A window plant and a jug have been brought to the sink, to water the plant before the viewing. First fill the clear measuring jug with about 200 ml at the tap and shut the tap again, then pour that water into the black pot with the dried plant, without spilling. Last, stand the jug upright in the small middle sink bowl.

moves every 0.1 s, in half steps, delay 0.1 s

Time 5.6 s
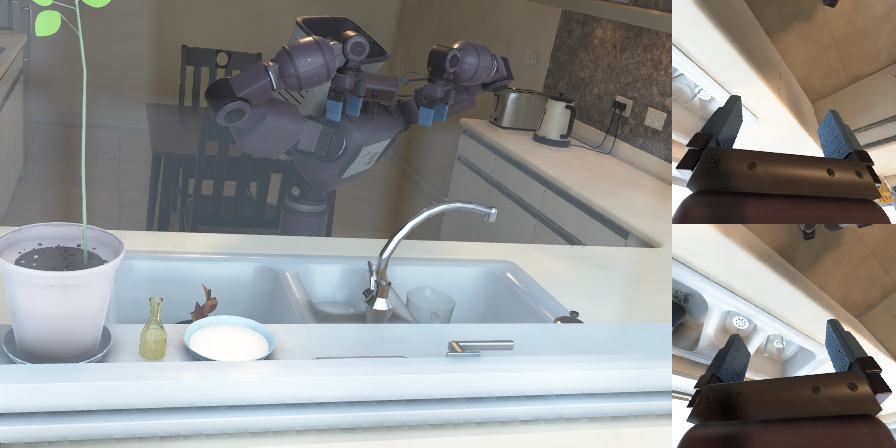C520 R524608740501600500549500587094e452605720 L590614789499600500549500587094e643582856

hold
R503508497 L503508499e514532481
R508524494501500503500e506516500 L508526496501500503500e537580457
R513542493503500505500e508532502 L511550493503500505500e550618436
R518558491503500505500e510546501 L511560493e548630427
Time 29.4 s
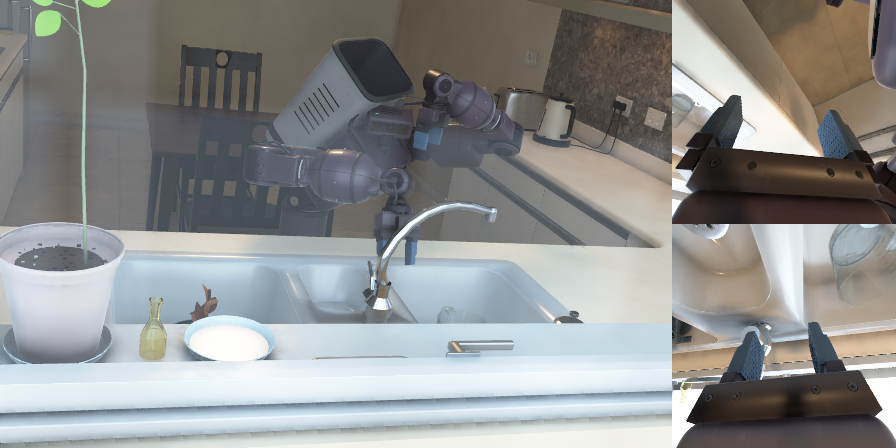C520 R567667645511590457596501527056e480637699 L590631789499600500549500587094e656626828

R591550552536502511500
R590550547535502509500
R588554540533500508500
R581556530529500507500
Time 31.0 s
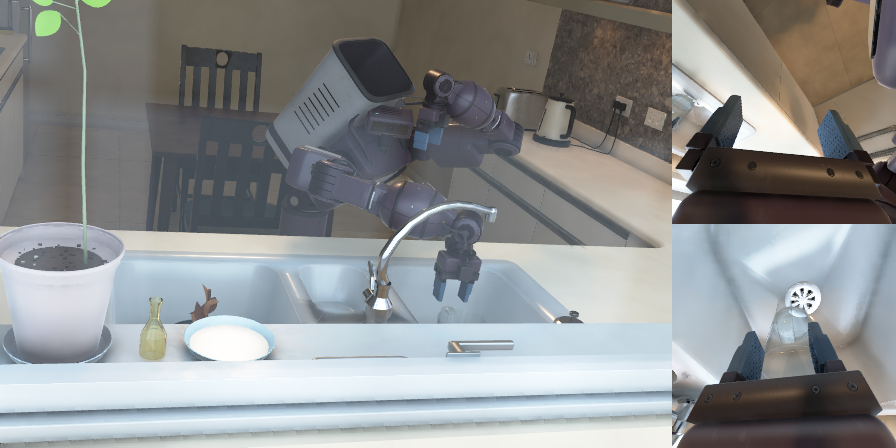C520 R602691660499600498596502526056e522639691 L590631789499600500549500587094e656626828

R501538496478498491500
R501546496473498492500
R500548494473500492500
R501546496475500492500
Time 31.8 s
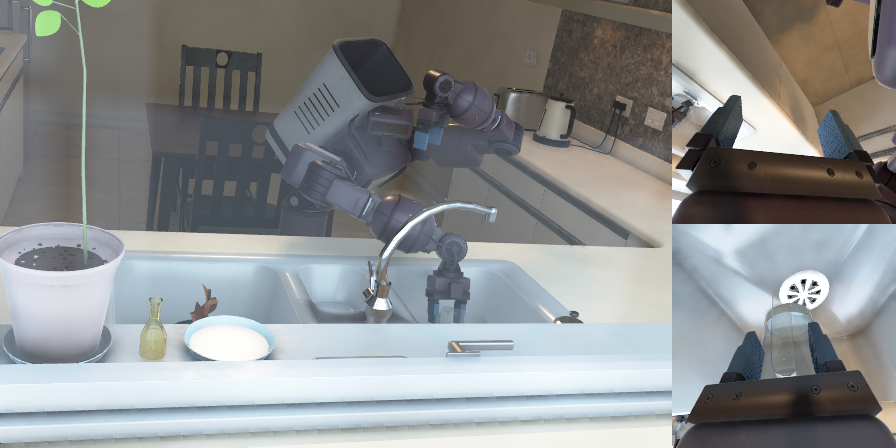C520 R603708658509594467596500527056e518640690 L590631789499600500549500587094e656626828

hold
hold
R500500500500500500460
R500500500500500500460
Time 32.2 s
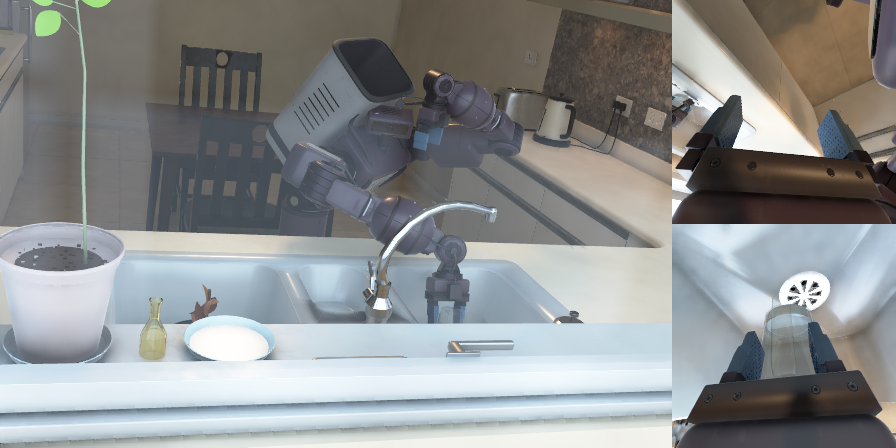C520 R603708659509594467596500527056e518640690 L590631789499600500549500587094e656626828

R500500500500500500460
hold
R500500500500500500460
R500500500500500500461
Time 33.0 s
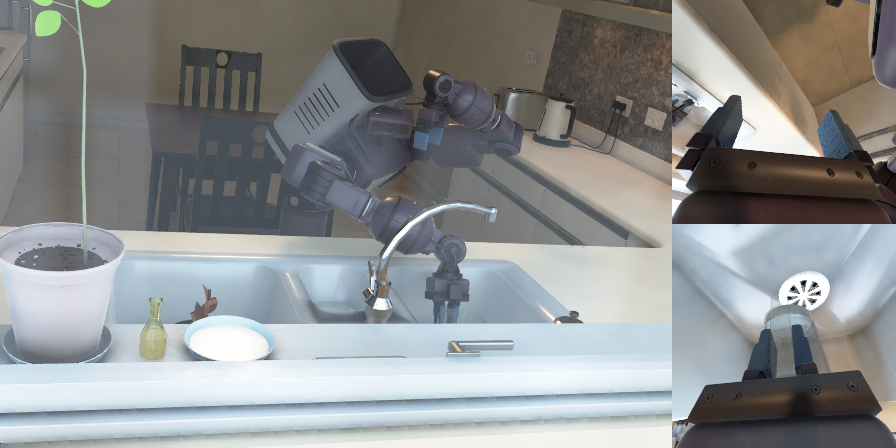C520 R603708659509594467596500527022e518640690 L590631789499600500549500587094e656626828

hold
hold
R500492500
R500482500
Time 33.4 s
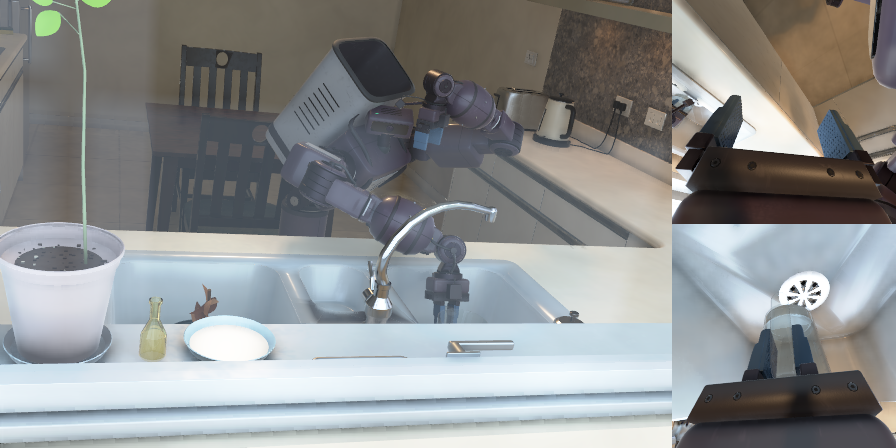C520 R603708659509594467596500527022e518640690 L590631789499600500549500587094e656626828

R499460502
R496440505498498499500
R495418509
R491406514
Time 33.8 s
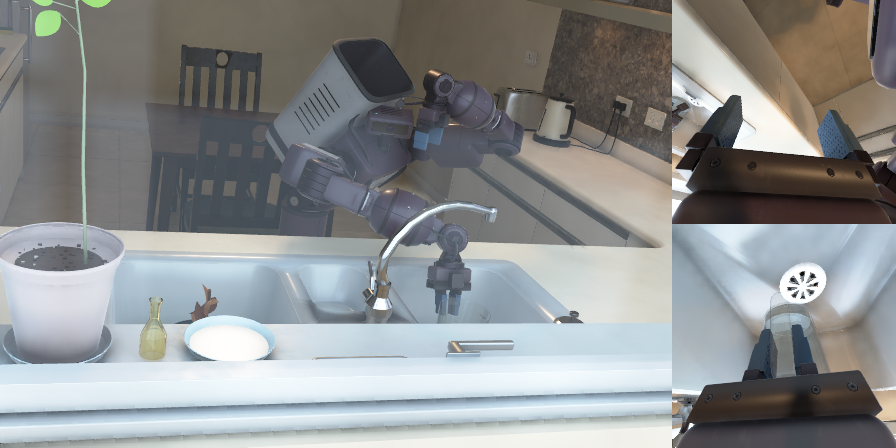C520 R602699659509594468596500528022e516639690 L590631789499600500549500587094e656626828

R486402523
R476402530
R466404542
R458408547
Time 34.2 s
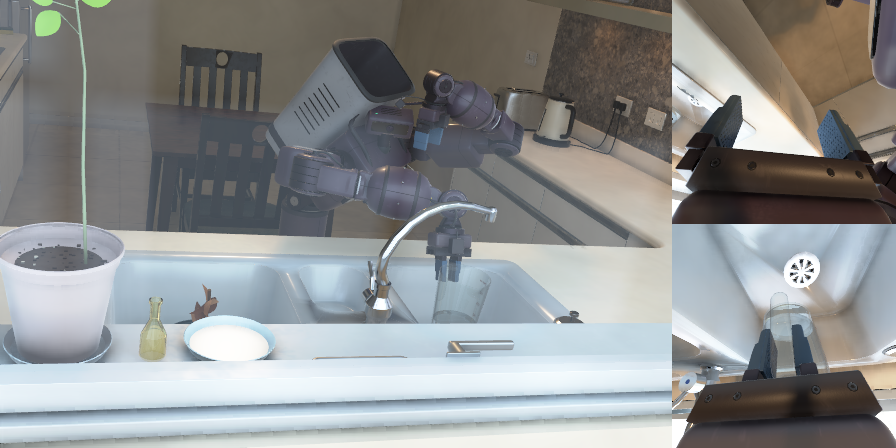C520 R598679665509594468596500528022e510636691 L590631789499600500549500587094e656626828

R451416549
R444424545498498499500
R429444532498494499500
R414462519498488499500
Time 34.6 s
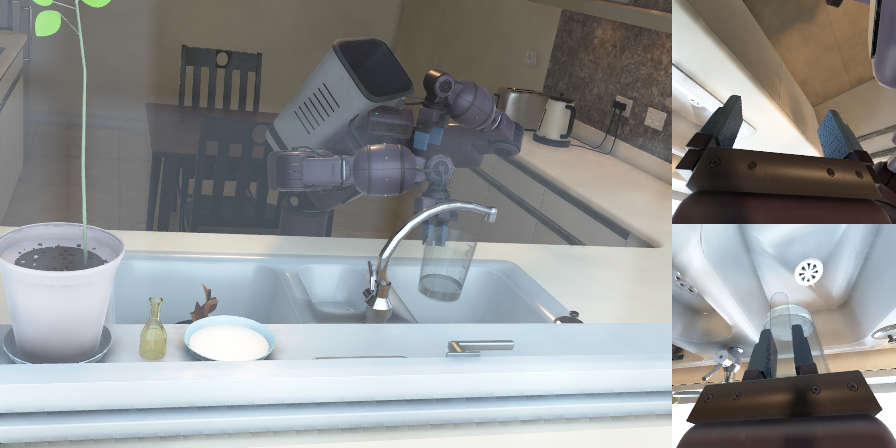C520 R587662675510594468596500529022e500636693 L590631789499600500549500587094e656626828

R398482505500484500500
R390492497500482500500e397534533
R387496493500482500500e397536541
R387496493498482499500
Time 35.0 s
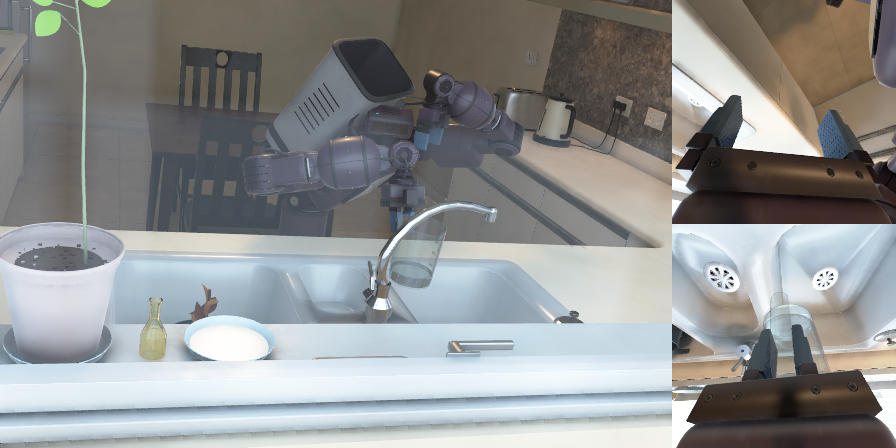C520 R562659675514594470591500542022e475644700 L590631789499600500549500587094e656626828

R389498494498482499500
R389496494498482499500
R387496492499482502500e421536559
R389494486501482504500e425512564
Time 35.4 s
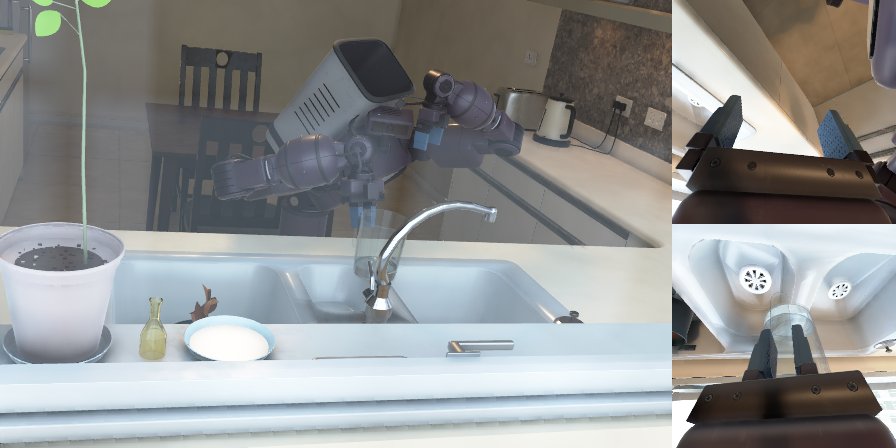C520 R541658674518594471585500552022e461651708 L590631789499600500549500587094e656626828

R393494474501482511500e435480565
R394490464501484515500e450464558
R396486457504484520500e463448551
R398484451503484522500e478454537
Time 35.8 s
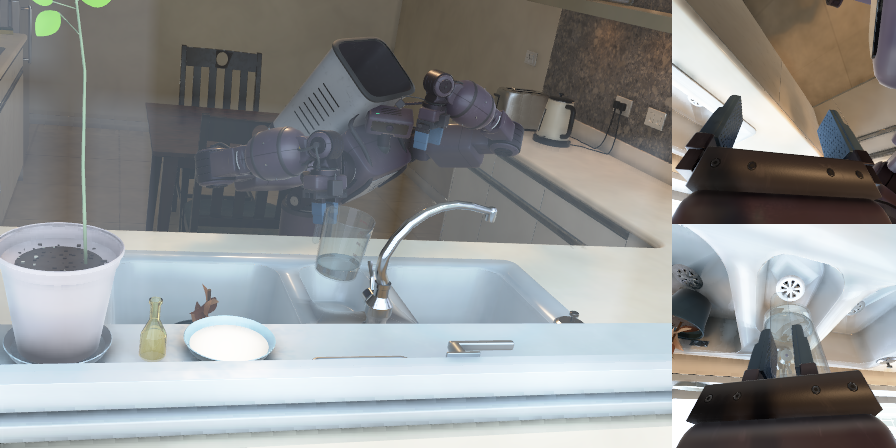C520 R518657668513596476577506563022e447650721 L590631789499600500549500587094e656626828

R399484449503482524500e489468522
R399484447503482524500e494480513
R399484447503484522500e497480510
R399486447503484522500e500478506
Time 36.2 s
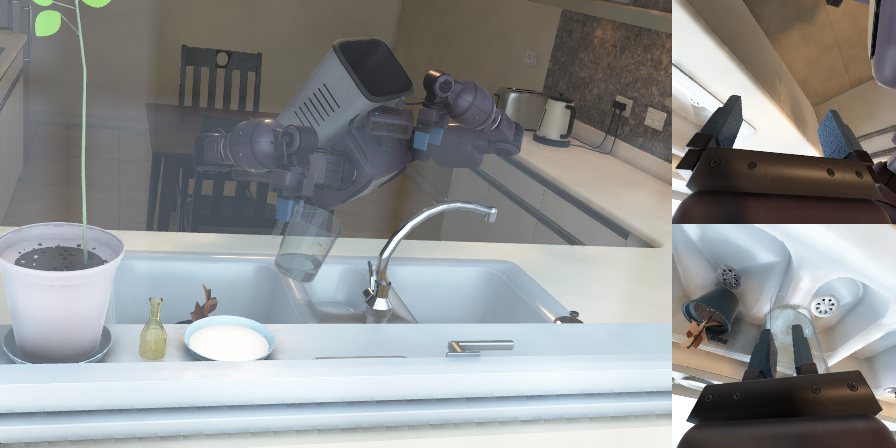C520 R494654656497598481565517574022e444640727 L590631789499600500549500587094e656626828

R403488448503486524500
R405488449503492524500
R408492452501498523500
R411494455501502523500
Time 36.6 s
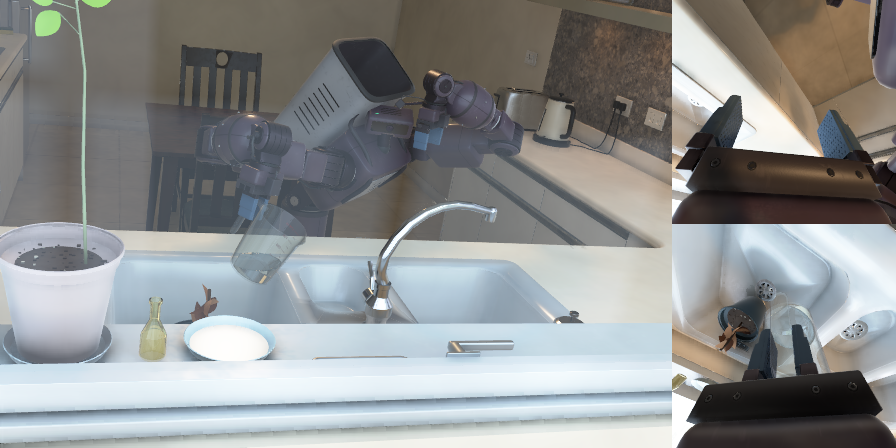C520 R476652647483597483557523579022e445636727 L590631789499600500549500587094e656626828

R415496456499504523500
R416496454500506521500e518492483
R416496454502508521500
R416496454501508523500
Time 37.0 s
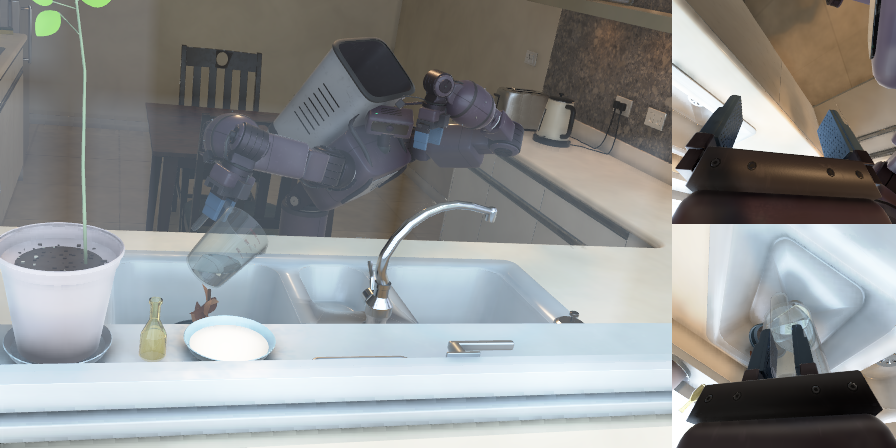C520 R455651636465593486555532577022e450632723 L590631789499600500549500587094e656626828

R417494457499506523500
R417494457499506523500e530506465
R423494459499506523500e534510460
R433496460500506521500e538512460
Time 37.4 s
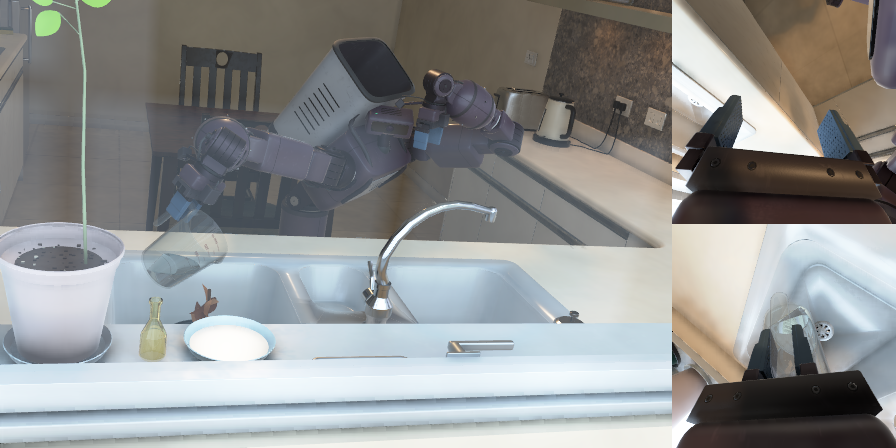C520 R439650629452587489553539575022e455631718 L590631789499600500549500587094e656626828

R450496472500504515500e532512466
R470496482499502508500e522510476
R487498489
hold
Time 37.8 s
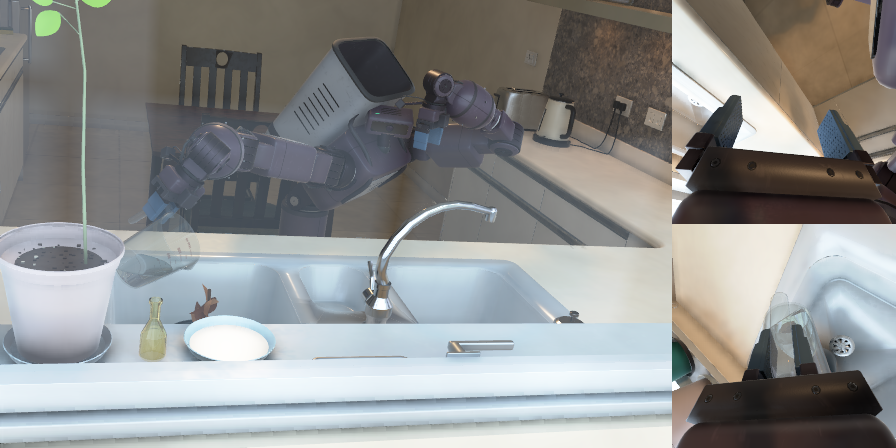C520 R429650624444582491552543574022e461633711 L590631789499600500549500587094e656626828

R503498499
R502498501497500501500
hold
hold
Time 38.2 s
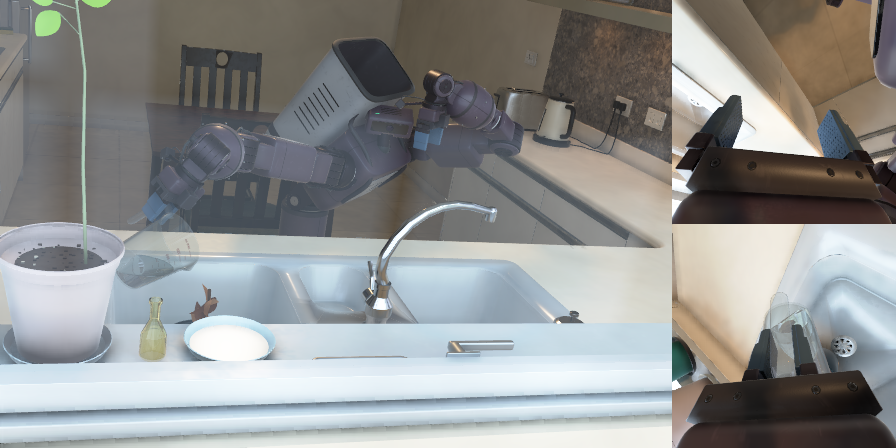C520 R429650623443582491551544574022e462634711 L590631789499600500549500587094e656626828

R501498496501500503500
R505498491502498507500
R507496483505494512500
R509496478506492514500e529508476
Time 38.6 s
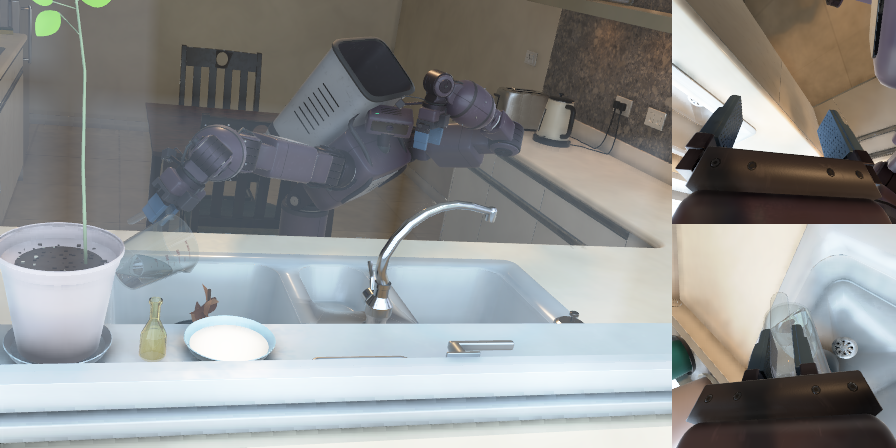C520 R429650622441580491549544575022e463634710 L590631789499600500549500587094e656626828

R513496473509492518500e541510471
R513498471509490519500e539510470
R512496475509490519500e533512475
R509496480507492517500
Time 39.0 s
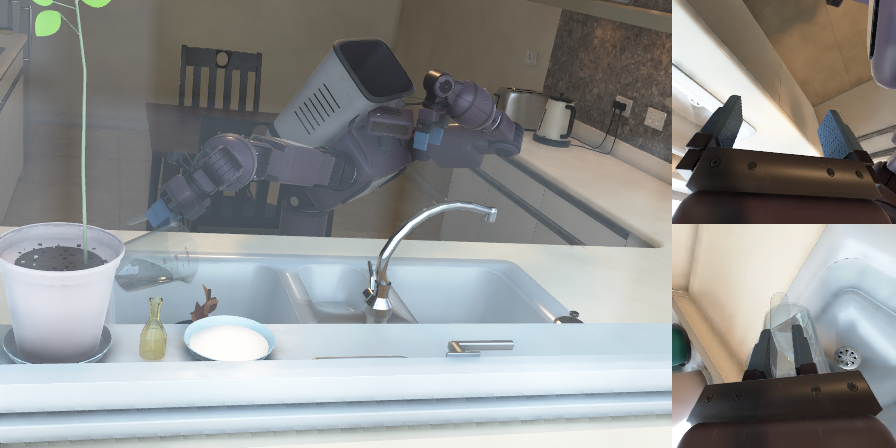C520 R432650616430571493536544582022e472636703 L590631789499600500549500587094e656626828

R506498481506492514500
R505498485504492514500
R504498487502492513500
R504498487502492513500
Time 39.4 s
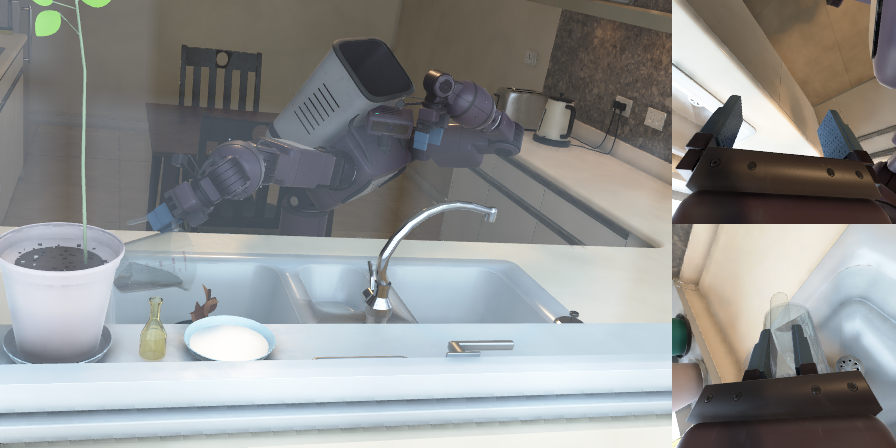C520 R433650613424565492528544585022e476637701 L590632788499600500549500587094e656626828

R504498487505494512500
R506496487505494512500
R506496487504492514500
R506494487504492514500
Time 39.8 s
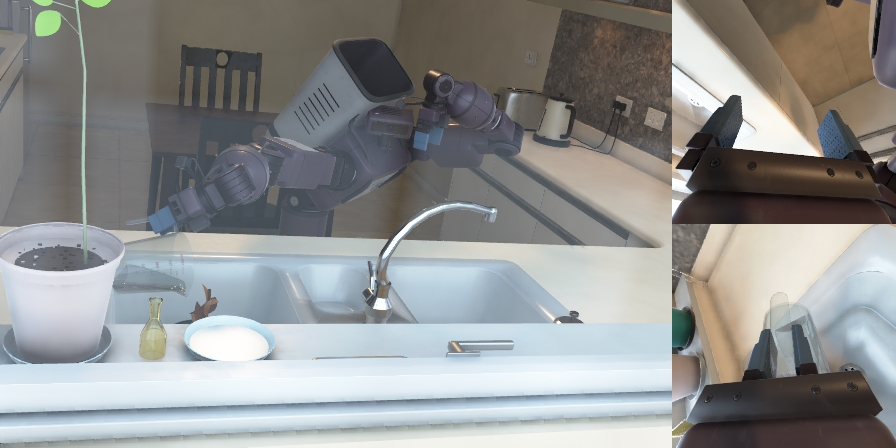C520 R433650610419558490520543588022e478637700 L590632788499600500549500587094e656626828

R506494487502494513500
R509494486503494511500e514510490
R506496487505494512500
R509496486504492514500
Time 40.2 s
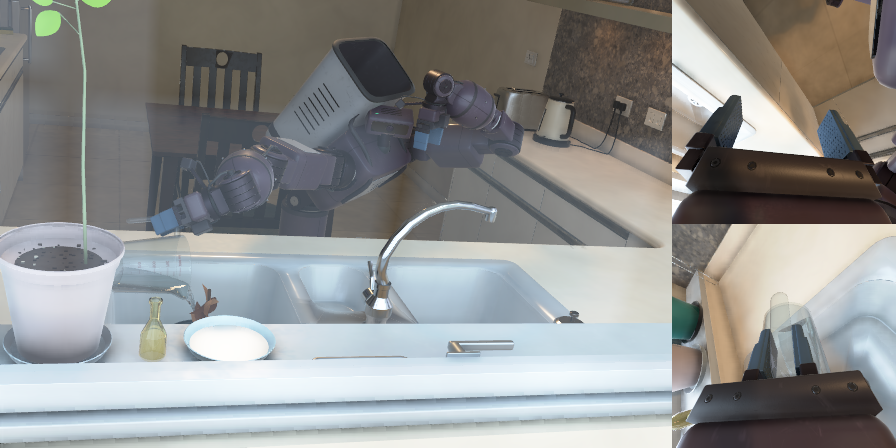C520 R435649607415551487512542590022e481638698 L590631789499600500549500587094e656626828

R508494488502492513500
R510492488502492513500
R511492487502492513500
R511492485501492515500
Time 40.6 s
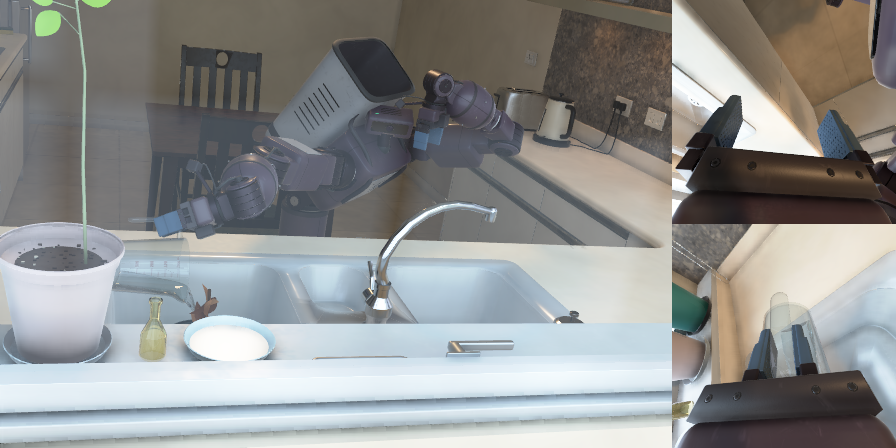C520 R437648604411542484502540591022e482639698 L590631789499600500549500587094e656626828

R511492487501492515500
R511492487501492515500
R512492487502490513500
R515492486501490515500
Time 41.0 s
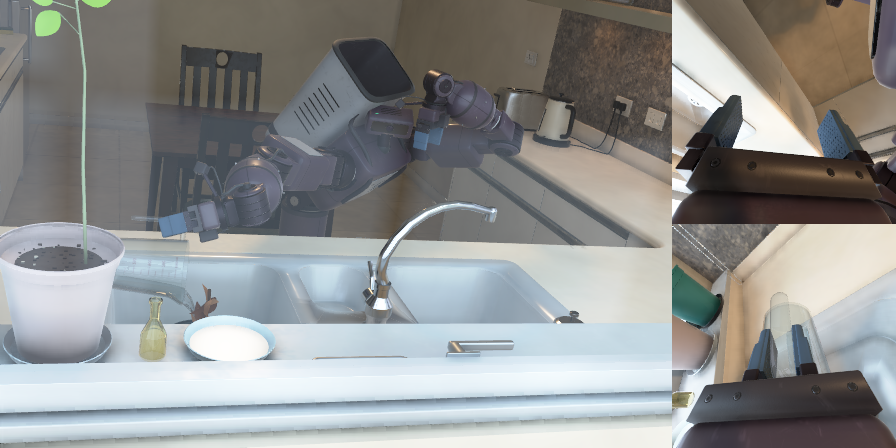C520 R439647601408533479493539592022e483639697 L590631789499600500549500587094e656626828

R512492487501492515500
R512492489502492513500e496510499
R511494491501494511500e496510501
R506496494498496506500e499500502
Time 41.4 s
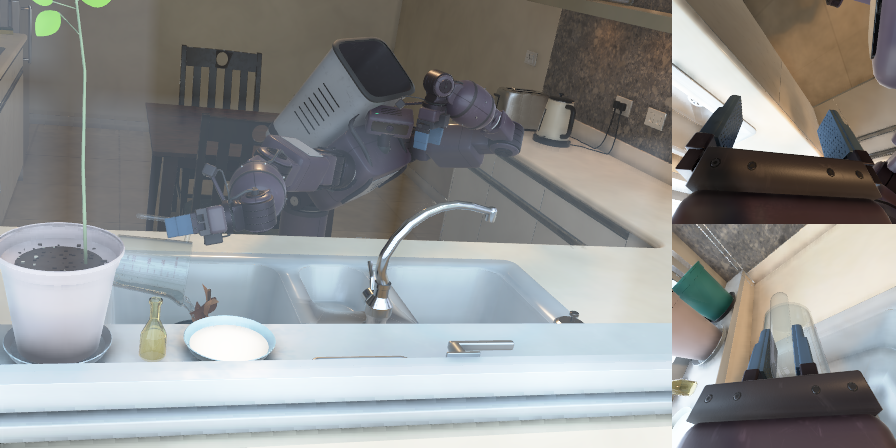C520 R441646599407524473483536592022e483639697 L590631789499600500549500587094e656626828

R503498497499498504500e502496501
hold
hold
hold
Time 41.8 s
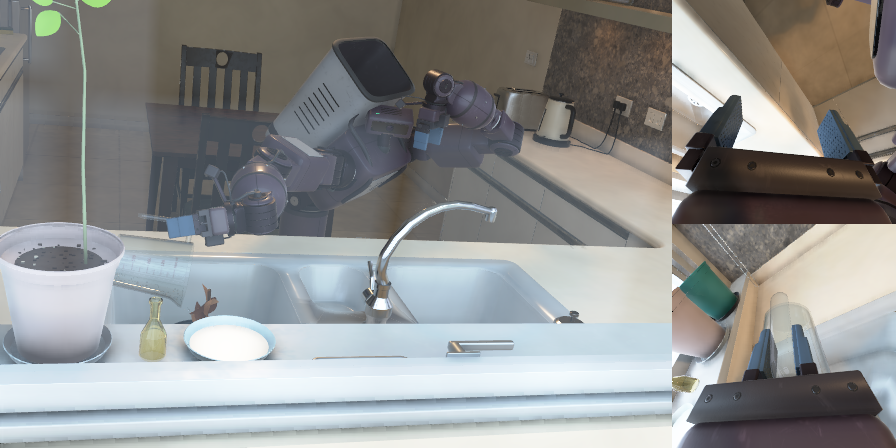C520 R442645598406522472481536591022e483639697 L590631789499600500549500587094e656626828

hold
hold
hold
R496500505499502497500
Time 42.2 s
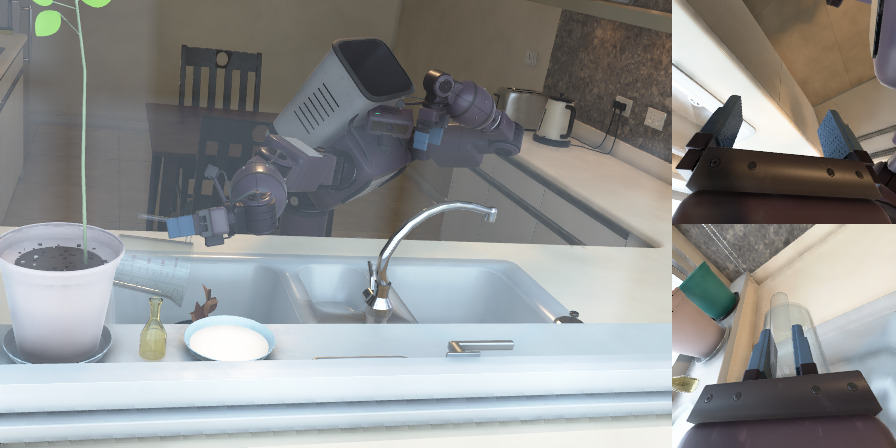C520 R442645598406522472481536591022e483639697 L590631789499600500549500587094e656626828

R491502510499504491500
R482506517497510482500
R475508526495514475500
R469510530495518471500
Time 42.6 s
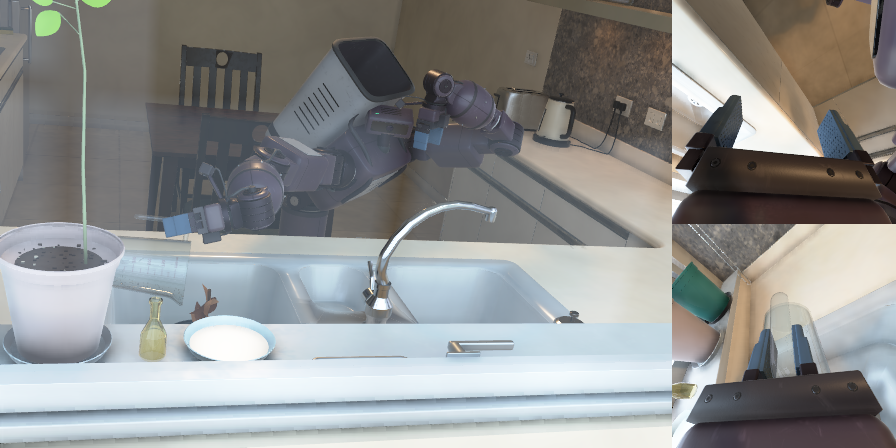C520 R439646600408530477489539592022e482639698 L590631789499600500549500587094e656626828

R466510533493518468500
R470510535493518468500
R471510539491518468500
R474506542489518467500
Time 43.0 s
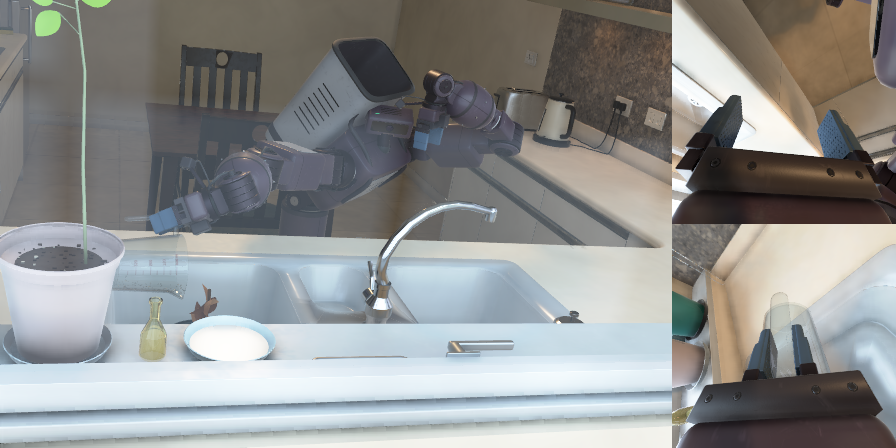C520 R433649608415550486511543590022e479640699 L590631789499600500549500587094e656626828

R477504545487518469500
R479502546487518469500
R481504546487518469500
R489504547487516469500
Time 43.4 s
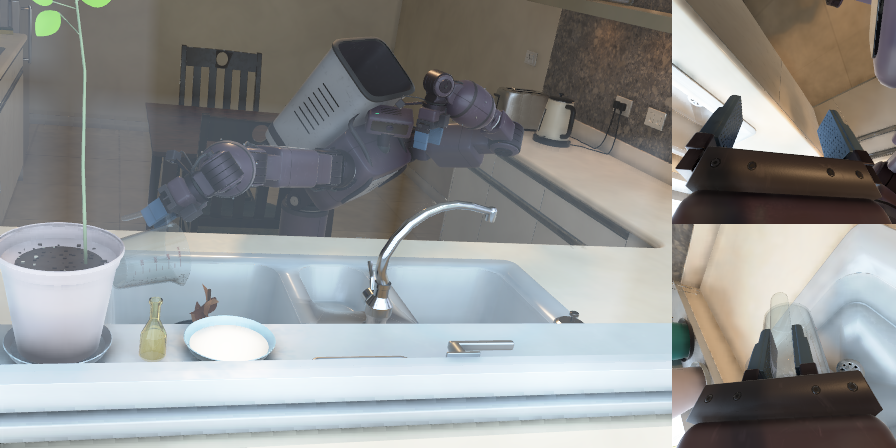C520 R428650617428569491533545583022e469640704 L590631789499600500549500587094e656626828

R502502547487516469500
R529502549488516471500
R557502552490516472500e455512536
R581502555492514472500e456498541
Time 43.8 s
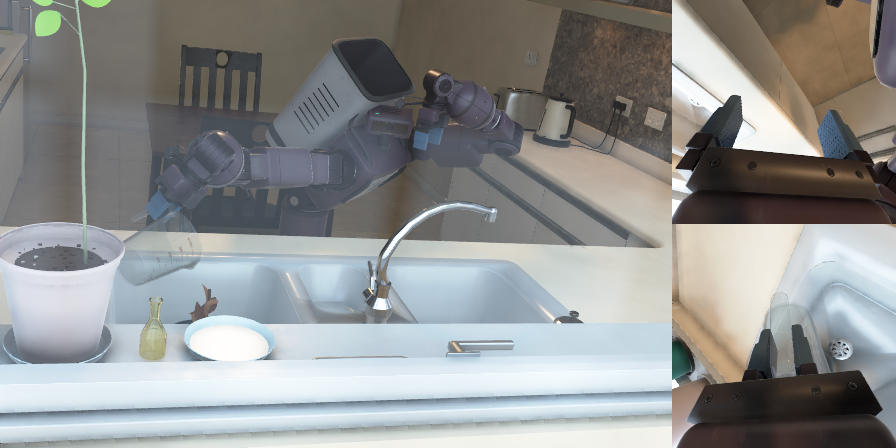C520 R433651629446584492554542573022e456645713 L590631788499600500549500587094e656626828

R595502557493514475500e462488540
R603504558493512475500e468486536
R606506557494512473500e473484533
R606504557494514473500e476484530
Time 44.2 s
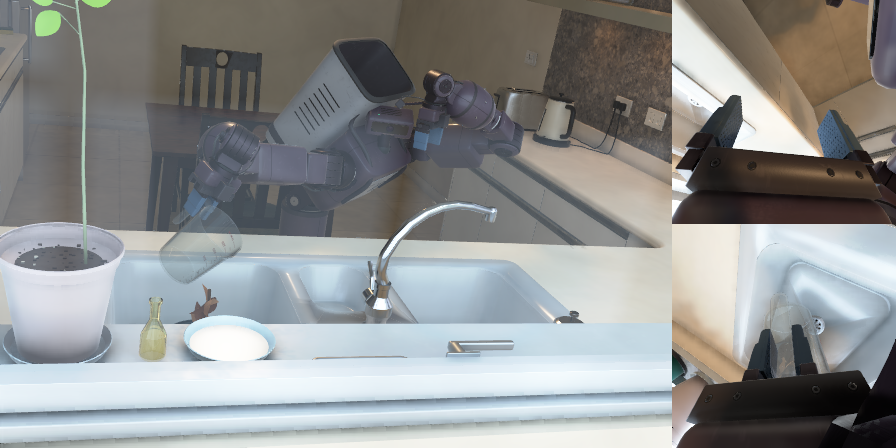C520 R451651639459591491566536566022e450643719 L590631789499600500549500587094e656626828

R605502559494514473500e481482526
R606504555494514473500e485474527
R608508551491514474500e487468527
R609510547489514475500e491486516
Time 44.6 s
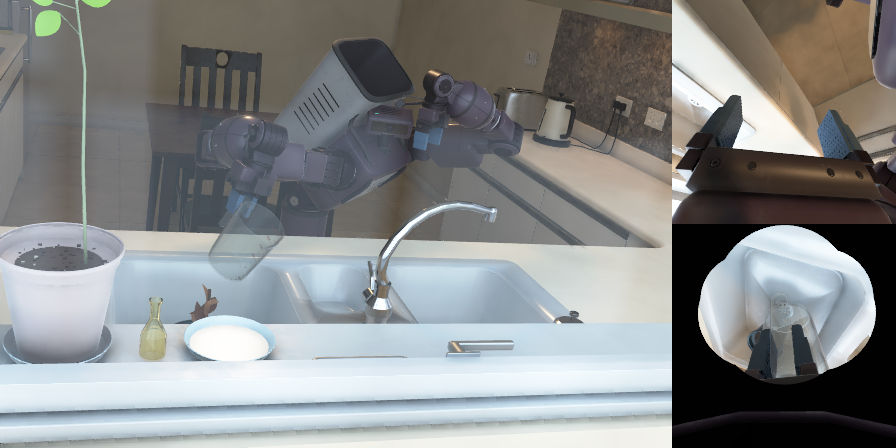C520 R473651651476596489578526557022e446639725 L590632789499600500549500587094e656626828

R605512546487516475500e495492509
R609518541487516475500e498494506
R611518539486516477500e503500497
R611516541486516477500
